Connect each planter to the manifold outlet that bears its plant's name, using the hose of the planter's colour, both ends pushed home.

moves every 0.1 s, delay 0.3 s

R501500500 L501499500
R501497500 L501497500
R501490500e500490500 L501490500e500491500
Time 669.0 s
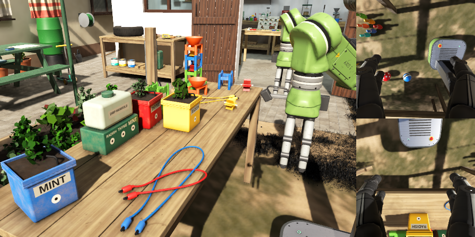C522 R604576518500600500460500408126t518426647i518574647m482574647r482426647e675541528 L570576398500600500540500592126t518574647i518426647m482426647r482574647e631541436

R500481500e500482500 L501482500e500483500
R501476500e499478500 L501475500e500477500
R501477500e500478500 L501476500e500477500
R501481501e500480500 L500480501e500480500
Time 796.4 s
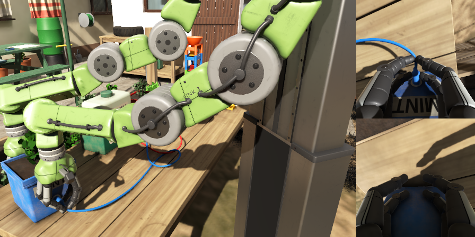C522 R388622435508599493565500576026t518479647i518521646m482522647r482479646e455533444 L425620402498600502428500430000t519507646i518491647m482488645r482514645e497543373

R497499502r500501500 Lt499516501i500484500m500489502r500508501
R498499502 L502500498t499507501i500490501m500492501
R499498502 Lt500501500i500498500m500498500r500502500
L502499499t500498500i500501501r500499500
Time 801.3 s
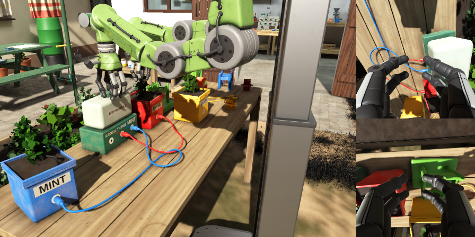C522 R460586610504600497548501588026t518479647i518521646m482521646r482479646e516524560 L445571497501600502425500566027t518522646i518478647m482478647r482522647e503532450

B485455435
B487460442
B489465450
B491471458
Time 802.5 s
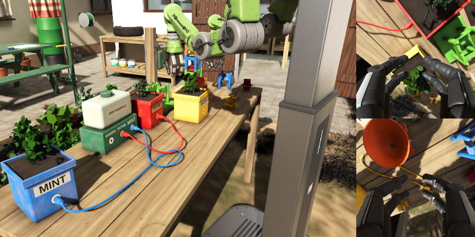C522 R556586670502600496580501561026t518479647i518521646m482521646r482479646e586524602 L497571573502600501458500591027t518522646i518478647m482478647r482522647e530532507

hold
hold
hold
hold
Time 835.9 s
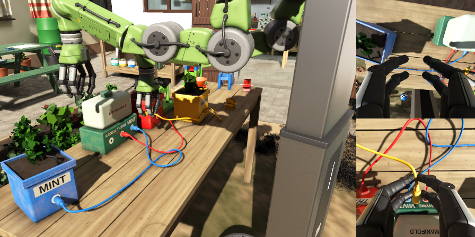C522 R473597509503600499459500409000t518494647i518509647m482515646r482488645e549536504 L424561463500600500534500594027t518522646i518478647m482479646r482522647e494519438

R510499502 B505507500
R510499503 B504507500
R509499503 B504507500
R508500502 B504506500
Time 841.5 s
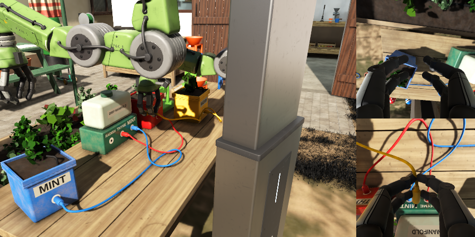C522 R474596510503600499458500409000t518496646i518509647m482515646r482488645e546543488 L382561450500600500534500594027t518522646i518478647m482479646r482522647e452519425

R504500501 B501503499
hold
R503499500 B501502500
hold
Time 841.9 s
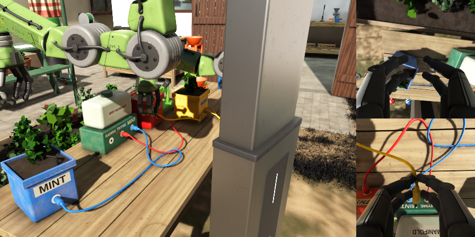C522 R474597510503600499458500409000t518496646i518509647m482515646r482488645e545543487 L380561449500600500534500594027t518522646i518478647m482479646r482522647e450519424

R502499500
R504500501 B502502500
R507500502 B503505500
R509500503 B505508500
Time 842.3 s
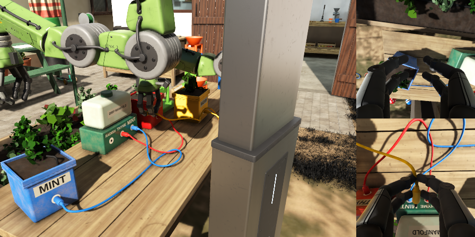C522 R474596510503600499458500409000t518496646i518509647m482515646r482488645e545543487 L380561449500600500534500594027t518522646i518478647m482479646r482522647e449519424

R510499502 B506509500
R512499502 B507511500
R514499503 B507512500
R516500505 B508513500
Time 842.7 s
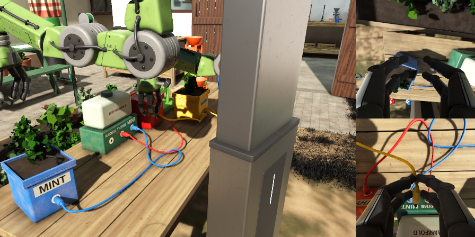C522 R475597511503600498458500409000t518496646i518509647m482515646r482488645e545543486 L378560449500600500534500594027t518522646i518478647m482479646r482522647e447519423

R516500504 B508513500
R516500504 B508513500
R515500504 B507512500
R513499504 B506511500
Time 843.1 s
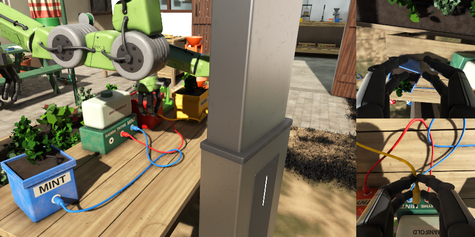C522 R475596511503600498458500409000t518496646i518509647m482515646r482488645e544543483 L372561447500600500534500594027t518522646i518478647m482479646r482522647e442519422

R511499503 B505509500
R508499502 B504507500
R506500501 B503504500
hold
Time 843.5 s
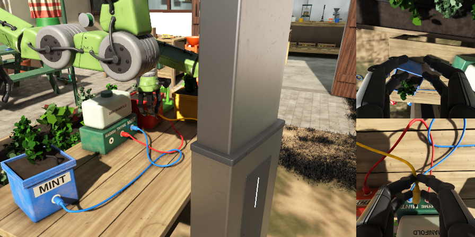C522 R475597511503600498458500409000t518496646i518509647m482515646r482488645e542543479 L366561445500600500534500594027t518522646i518478647m482479646r482522647e436519420

hold
hold
hold
hold
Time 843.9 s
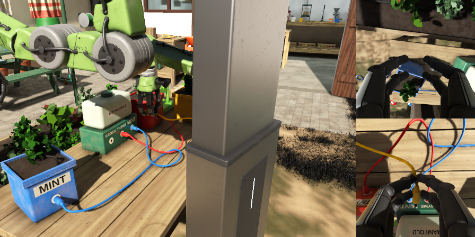C522 R474596510503600499458500409000t518496646i518509647m482515646r482488645e541543477 L364561444500600500534500594027t518522646i518478647m482479646r482522647e434519419

hold
R496499496500499500500 L501495501
R491498491500498500500 L503492505
R481500483500497500500 L508494513
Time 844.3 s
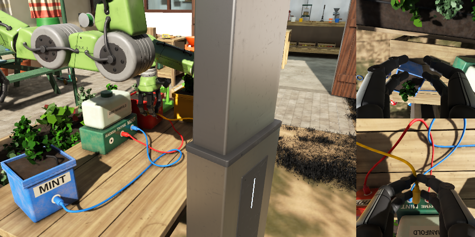C522 R475597511503600499458500409000t518496646i518509647m482515646r482488645e541543477 L365560444500600500534500594027t518522646i518478647m482479646r482522647e434519419

R471505476500496500500 L512501522500501500500
R463513471499495501500 L517512533500502499500
R461520469499496501500 L521522543500502499500
R464525472499497501500 L524531548499502499500
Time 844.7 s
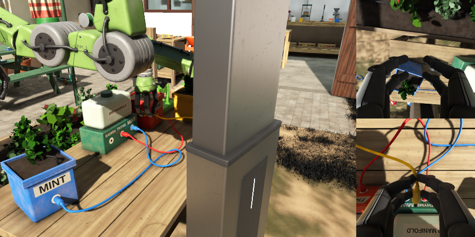C522 R470596507503600499460500408000t518496646i518508647m482515646r482488645e539543479 L366559447500600500534500594027t518522646i518478647m482479646r482522647e434518420

R470529476 L525536550500502499500
R480532483499499501500 L525538550500502499500
R489533490500499501500 L525540549501502499500
R495526496 L524541547501502499500
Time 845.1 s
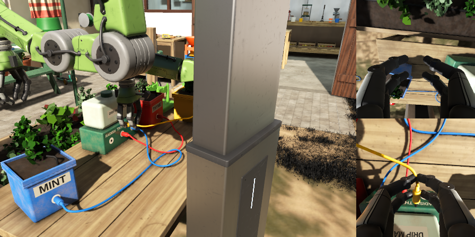C522 R455604495504600499466500406000t518496646i518508647m482515646r482488645e529545482 L373567463501600499537501593027t518522646i518478647m482479646r482522647e437523426

R499518498 L525542546501502500500
R501509499 L525542545501502500500
L525542542501502500500
L523539538501502499500
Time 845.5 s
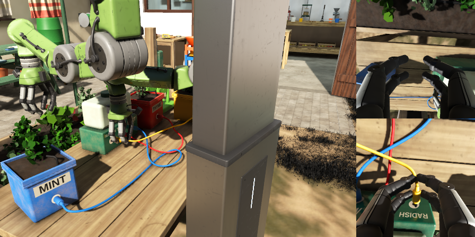C522 R449617490504600499467500406000t518496646i518508647m482515646r482488645e523549482 L383584484503600498540501592027t518522646i518478647m482479646r482522647e438532434

L522536533
L519532526501501500500
L517530520
L513528516501501500500
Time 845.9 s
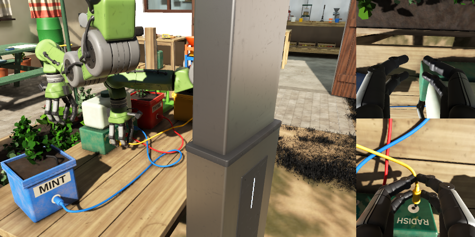C522 R449620490503600499467500406000t518496646i518508647m482515646r482488645e523549482 L393601502504600497542501591027t518522646i518478647m482479646r482522647e439537444

L510527512
R500500499 L506523507
L503517503
L501509500
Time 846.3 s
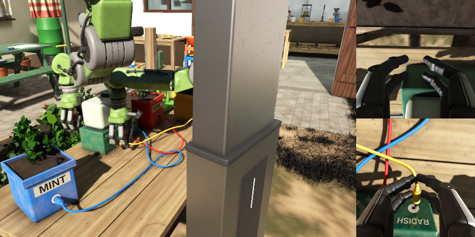C522 R449620490503600499467500406000t518496646i518508647m482515646r482488645e524549482 L400614511505600497544501590027t518522646i518478647m482479646r482522647e440539450

hold
hold
hold
hold
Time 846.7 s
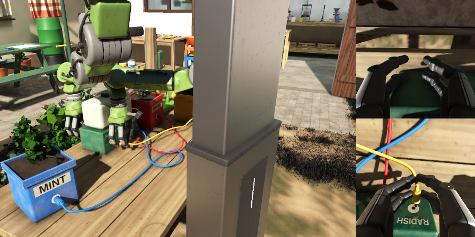C522 R449620490503600499467500406000t518496646i518508647m482515646r482488645e523549482 L401622514505600497544501590027t518522646i518478647m482479646r482522647e439539453

hold
R500500499
hold
R500499498
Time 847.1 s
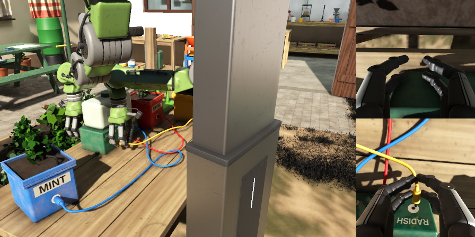C522 R449620490503600499467500406000t518496646i518508647m482515646r482488645e523549482 L401622513505600497544500590027t518522646i518478647m482479646r482522647e439539453

hold
hold
hold
R503499500500503500500 L502499499
R505498501500505500500
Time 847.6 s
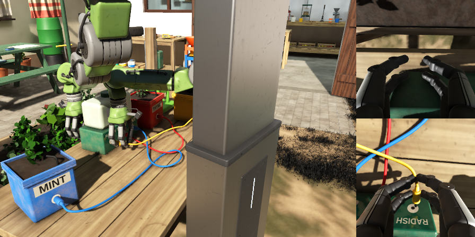C522 R449620490503600499467500406000t518496646i518508647m482515646r482488645e523549482 L401622513505600497544500590027t518522646i518478647m482479646r482522647e439539453

R503498501500504500500 L503499499
R500499501
R497499501 L503499498
R496500502 L502499498
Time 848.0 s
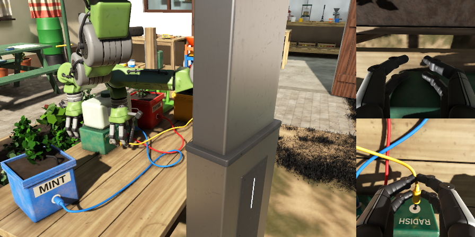C522 R450619491503600499463500407000t518496646i518508647m482515646r482488645e524549482 L401622513505600497544500590027t518522646i518478647m482479646r482522647e439539452

R495500502 L503500498
R495499502 L503499498
R495499502
R495499502
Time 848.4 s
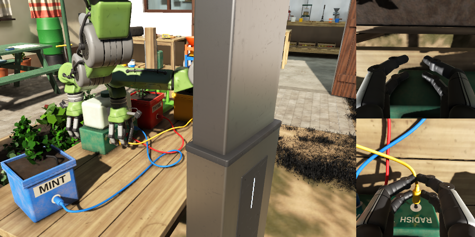C522 R449619491503600498463500407000t518496646i518508647m482515646r482488645e523549482 L402622513505600498544500590027t518522646i518478647m482479646r482522647e440540452

hold
Lm500500501
hold
hold
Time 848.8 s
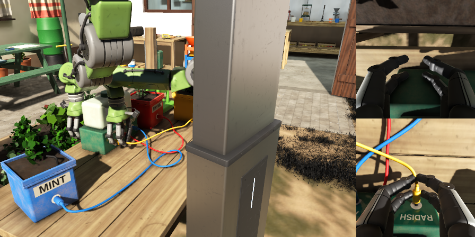C522 R447620492504600498463500407000t518496646i518508647m482515646r482488645e521549483 L403622513505600498544500590027t518522646i518478647m482479646r482522647e441540451

Lr500499500
hold
hold
hold
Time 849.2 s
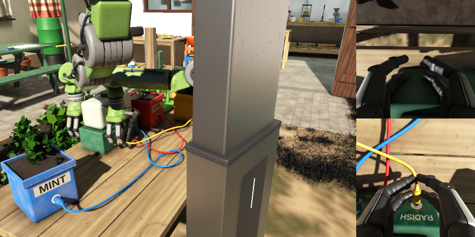C522 R447619492504600498463500407000t518496646i518508647m482515646r482488645e521549483 L403622513505600497544500590027t518522646i518478647m482479647r482522647e441540451

hold
Lm500500499
hold
hold
hold
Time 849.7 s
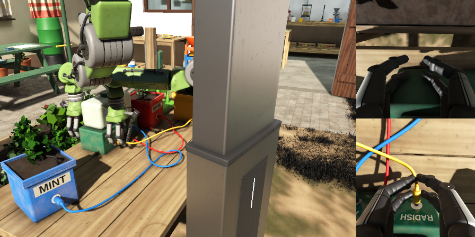C522 R447620492504600498463500407000t518496646i518508647m482515646r482488645e521549483 L403622513505600497544500590027t518522646i518478647m482478647r482522647e440540451

Lr500500499
hold
R498498500t500532477i500454463m500454468r500542469 L502500498
R496497501t500541463i500445441m500444448r500552449 L503500498
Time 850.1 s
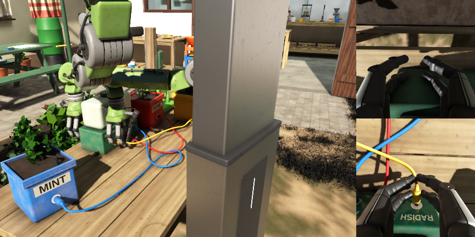C522 R447620492504600498463500407000t518496646i518508647m482515646r482488645e521549483 L403622513505600497544500590027t518522646i518478647m482478646r482521647e440540451

R494497502t500542462i500445439m500444446r500553448 L504500498
R492496503 L506501497m500500501
R491496504t501539464i500447441r500552450 L508502496r500500501
R491496504 L510503494
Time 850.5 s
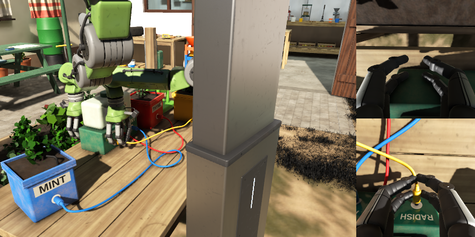C522 R446619493504600498463500407000t518497645i518507646m482515646r482489644e520549483 L403622513504600498544500590027t518522646i518478647m482478646r482521646e441540451

R490495504501501502500 L512504493500500499500
R488494505 L514505492
R487494505 L516506492
Lm500501500
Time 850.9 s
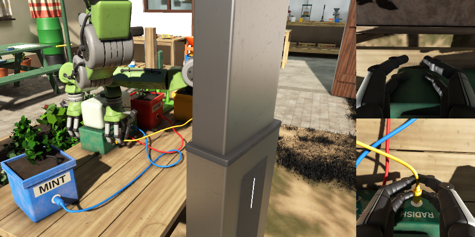C522 R445619493504600498463500407000t517498644i518507645m482516646r482490644e518549483 L403622513504600498544500590027t518522646i518478647m482478647r482521647e441541451

L515506492
Lr500501500
R489493503
hold
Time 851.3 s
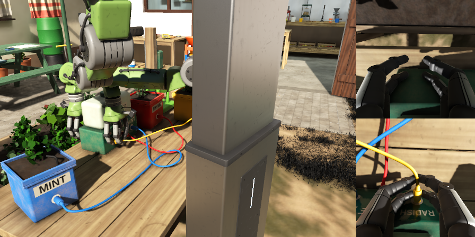C522 R444620494505600499463500407000t517498644i518507645m482516646r482490643e517549483 L403622513504600498543500590027t518522646i518478647m482478647r482521647e442541450

hold
R492494502 L511504494
R495496501t501539465i500447443m500444447r500551452 L507503496m500502499
R498498500t501529478i500456462m500452464r500542468 L504501498
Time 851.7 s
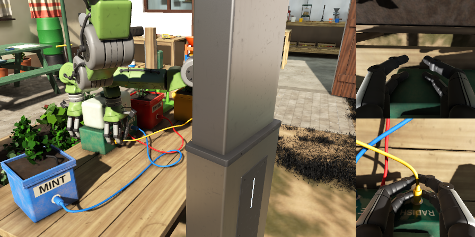C522 R444620494505600499463500407000t517498644i518507645m482516646r482490643e517549483 L403622513504600498543500590027t518522646i518478647m482478647r482521647e442541450

R500499500t501503495i500485490m500478490r500516493 L501499500
R501500500t501483502i500511500m500503500r500492502 L499499501
R501500499t501481502i500517501m500506501r500488503 L497499501m500501500
Rt501481503i500520502m500506501r500487503 L496499501
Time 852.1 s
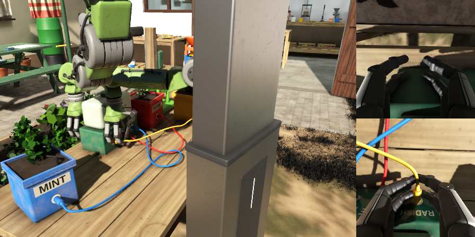C522 R444620494503600499463500407000t517498644i518506646m482516646r482490644e519549483 L403622513505600498543500590027t518522646i518478647m482479646r482522647e441541451

Rt500492501i500512501 L496499501m500499500
Rt500499500i500503500m500501500r500498500 L498499501
Rt500502500i500498500r500501500 Lm500499500
R502499499
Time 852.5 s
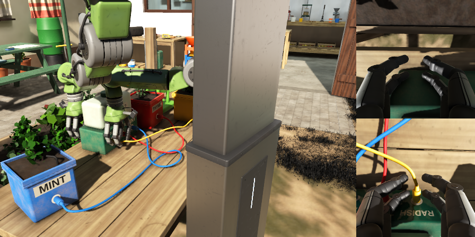C522 R444620494502600499462500407029t519477647i518522646m482521647r482478646e519549483 L402622513505600498544500590027t518522646i518478647m482479646r482522647e440540452

Rt500501500
Rt500497500i500503500m500503500r500497500 L501498499
R502494501500501500500t500491500i500509500m500509500r500491500 L500493499
R505487503500503500500t500486500i500514500m500514500r500486500 L500487499
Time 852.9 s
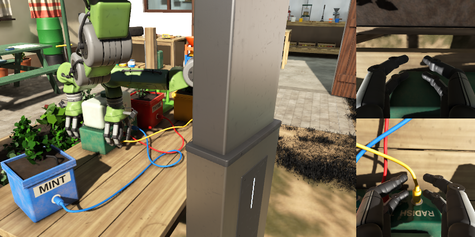C522 R445620494502600499462500407028t519478647i518522646m482522647r482478647e519549483 L401622513505600498544500590027t518522646i518478647m482479646r482522647e439539452

R508481505500507500500t500483500i500517500m500517500r500483500 L499478498
R512478508500511500500t500487500i500514500m500514500r500487500 L498471495
R516474512500515501500 L496465494500500501500
R520470515501519501500r500496500 L495464492
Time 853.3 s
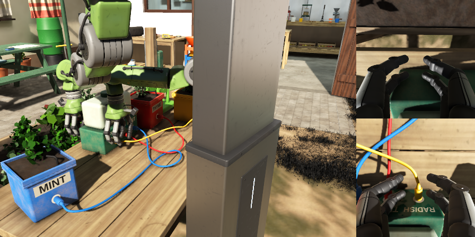C522 R446616495502600499460500409048t519467647i518532646m482532647r482468647e520548483 L401618513505600498544500590027t518522646i518478647m482479646r482522647e440539452

R523466519501524500500 L493460491
R524463523501529500500 L492455490500500500500
R523462525501531500500 L493452489500500501500
R521463526501533500500 L494451487500500501500
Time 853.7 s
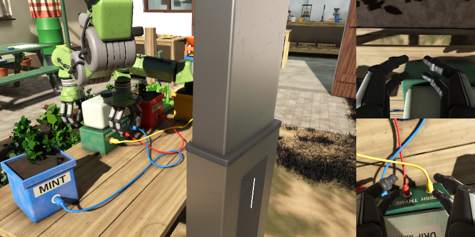C522 R453605500501600499439500421069t519457647i518543646m482543647r482458647e526545483 L399604511504600498544500590027t518522646i518478647m482479646r482522647e441538449

R518465527501534500500e503486500 L495450484500499501500e498488498
R515468527502534500500 L497450480
R511470527502534499500 L502450475500500501500
R508473528502534499500e488496508 L506449471
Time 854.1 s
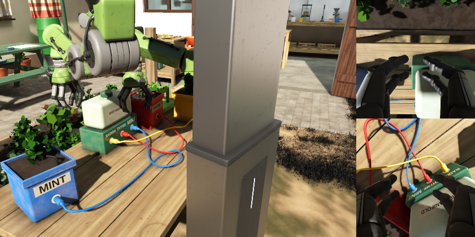C522 R461590511499600500411499455070t519457647i518543646m482543647r482457647e532538482 L396584506502600500544499590027t518522646i518478647m482479646r482522647e441533446

R505475528502534499500 L510456470499500501500
R503478529502534500500e483500513 L511467472
R503481529502534500500e483497514 L510483478499499500500
R502483531502534499500 L507495484
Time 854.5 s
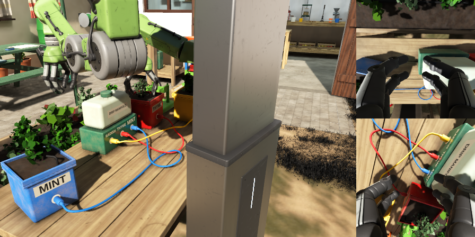C522 R465578523500600502400500502070t519457647i518543646m482543647r482457647e531534483 L397564496500600501543499590027t518522646i518478647m482479646r482522647e443526440

R502485532502534499500e483490517 L504505490
R503487533502534499500e484492518 L502510495
R506489535501534499500e486493519 L502508498
R509490536501534499500e487492521
